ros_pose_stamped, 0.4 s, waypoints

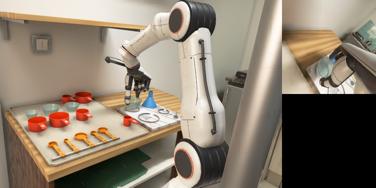R 598 -335 962, 0 -2 -100, 30 -95 1, 64, tips 23 7 176, 21 124 178, 9 62 94, -14 59 84, -31 58 76. Base. Camera -110 490 1328, 60 -75 -30, -76 -64 9
pose: {position: {x: 0.5979, y: -0.3347, z: 0.9621}, orientation: {x: 0.988, y: 0.154, z: -0.002, w: 0.007}}
gripper: {position: 0.0642}
thumb: {thumb_x: 0.0226, thumb_y: 0.0074, thumb_z: 0.1765}
index: {index_x: 0.0213, index_y: 0.1236, index_z: 0.1781}
middle: {middle_x: 0.0088, middle_y: 0.0624, middle_z: 0.0940}
ring: {ring_x: -0.0142, ring_y: 0.0592, ring_z: 0.0835}
little: {little_x: -0.0309, little_y: 0.0579, little_z: 0.0757}
base: {forward: 0.0000, left: 0.0000, turn_left: 0.000}

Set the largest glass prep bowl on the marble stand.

pose: {position: {x: 0.5974, y: -0.3344, z: 0.9487}, orientation: {x: 0.988, y: 0.154, z: 0.002, w: 0.009}}
gripper: {position: 0.0498}
thumb: {thumb_x: 0.0216, thumb_y: 0.0135, thumb_z: 0.1765}
index: {index_x: 0.0214, index_y: 0.1175, index_z: 0.1781}
middle: {middle_x: 0.0088, middle_y: 0.0624, middle_z: 0.0947}
ring: {ring_x: -0.0143, ring_y: 0.0594, ring_z: 0.0834}
little: {little_x: -0.0305, little_y: 0.0579, little_z: 0.0755}
